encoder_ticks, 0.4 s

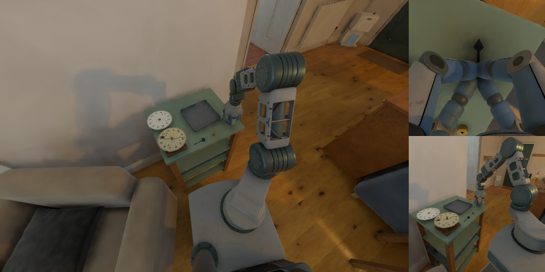R joints 42 -43 26 114 0 40 -172, 541 -106 28, 0 0 -100, -99 12 0, 5, tips 0 -10 154, 12 0 155, 0 13 154, -12 0 154. Torso joints 502. Base. Camera 10 151 712, 55 -10 -83, -17 -98 0
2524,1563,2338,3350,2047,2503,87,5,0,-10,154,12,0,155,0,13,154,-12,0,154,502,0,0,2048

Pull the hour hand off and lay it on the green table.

2524,1564,2350,3351,2048,2491,87,0,0,4,145,-12,0,139,0,-10,139,10,0,139,502,0,0,2048
